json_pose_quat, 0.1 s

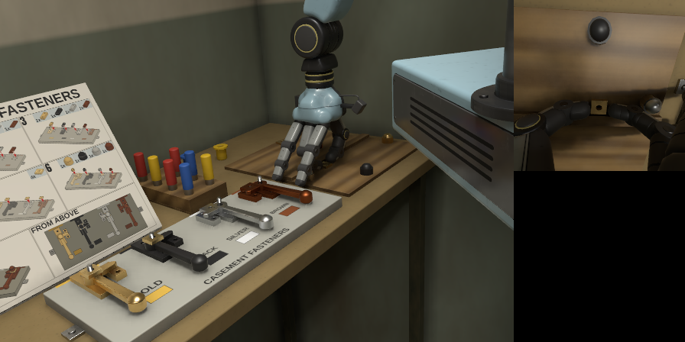R 643 238 12, -1 1 -100, -70 71 1, 25, tips 0 -25 158, 30 124 157, 0 23 160, -30 124 157. Base. Camera -372 403 401, 94 -1 -35, -6 -99 -11
{"arm": {"position": [0.643, 0.238, 0.012], "rotation": [0.003, 0.379, -0.925, -0.006], "gripper": 0.025, "thumb": [0.000, -0.025, 0.158], "index": [0.030, 0.124, 0.157], "middle": [0.000, 0.023, 0.160], "ring": [-0.030, 0.124, 0.157]}, "base": [0.000, 0.000, 0.000]}

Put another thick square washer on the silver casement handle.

{"arm": {"position": [0.643, 0.237, 0.012], "gripper": 0.016, "thumb": [0.000, -0.020, 0.158], "middle": [0.000, 0.018, 0.160]}}
